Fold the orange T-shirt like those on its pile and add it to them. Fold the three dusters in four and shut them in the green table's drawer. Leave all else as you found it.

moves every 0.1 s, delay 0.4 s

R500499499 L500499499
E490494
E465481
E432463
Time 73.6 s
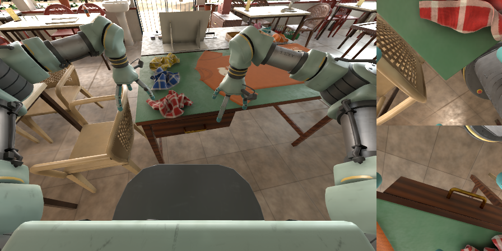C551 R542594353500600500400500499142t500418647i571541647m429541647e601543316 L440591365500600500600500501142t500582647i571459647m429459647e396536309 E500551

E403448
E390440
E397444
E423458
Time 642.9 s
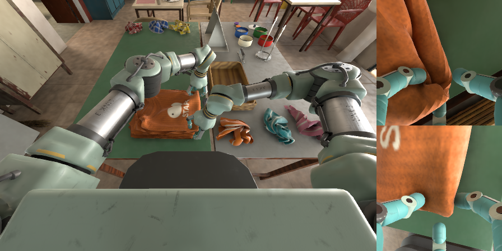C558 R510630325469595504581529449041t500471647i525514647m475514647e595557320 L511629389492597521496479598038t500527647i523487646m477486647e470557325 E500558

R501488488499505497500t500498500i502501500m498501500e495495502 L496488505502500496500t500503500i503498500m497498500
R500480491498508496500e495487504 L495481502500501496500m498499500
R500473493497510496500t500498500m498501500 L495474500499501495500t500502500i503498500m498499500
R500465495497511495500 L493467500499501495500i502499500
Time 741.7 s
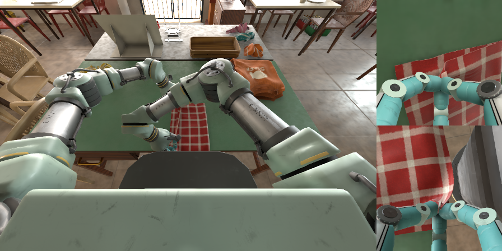C558 R485637305542591501443527422000t500491643i505505642m495503642e522557322 L487637375542591500582462543000t500508642i507500641m492498642e419567322 E500558

R496503498 L494503499
R494505498 L491505500
R493506499 L490506500
R493507499 L489506500
R494507499 L490506500
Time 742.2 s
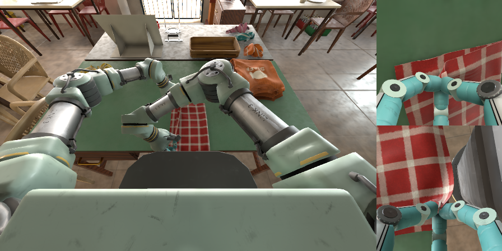C558 R484638305543591500443527422000t500491643i505505642m495503642e522557322 L487638375542591500582462543000t500508642i507500641m492498642e419567322 E500558

R496504498 L493504500
hold
L500499499501500500500
hold
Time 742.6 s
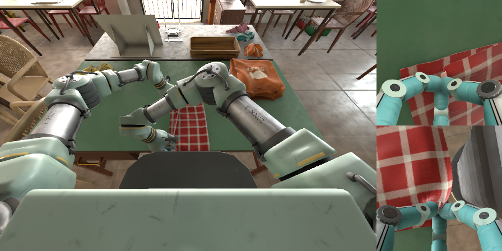C558 R482640305543591500443527422000t500491643i505505642m495503642e519559321 L484640375542591500582462544000t500508642i507500641m492499642e418568321 E500558

L501498499
hold
hold
R501499499500500502500 L501498499500500502500
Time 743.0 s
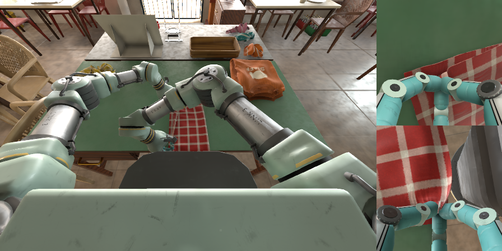C558 R481641305543590500443527422000t500491643i505505642m495503642e518560320 L482641376542591500582462544000t500508642i507500641m492499642e417569320 E500558

R501498499500500503500 L501497499500500504500
R502498499500500505500m526485477 L501496499501500506500
R502497498500500506500t500520487i477484479m523486480 L501496499501500507500t500484490i477510483m525511482
R502497498500500507500t500511495i488491492m512493492 L502496498500500508500t500486492i480508486m522509485
R501497498500500507500t500497502i504500502m496502502 L502496498500500508500t500488493i482507488m519508487
